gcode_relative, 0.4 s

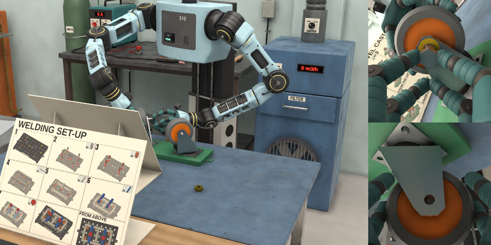R 390 46 899, -52 23 -82, -41 -91 1, 74, tips 18 -45 131, 19 45 131, -19 54 130, -19 -54 130. L 329 92 895, 90 -44 3, -20 -47 -86, 12, tips 19 13 130, 19 -15 131, -19 -5 130, -19 5 130. Base. Camera 1491 1388 1495, -67 -66 -33, -70 71 1

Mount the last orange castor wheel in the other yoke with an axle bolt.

T1 G91 G1 X0.0 Y0.0 Z0.0 A0.0 B0.0 C0.0 S74.7
T2 G91 G1 X7.4 Y-4.7 Z-0.5 A0.0 B0.0 C0.6 S0.0
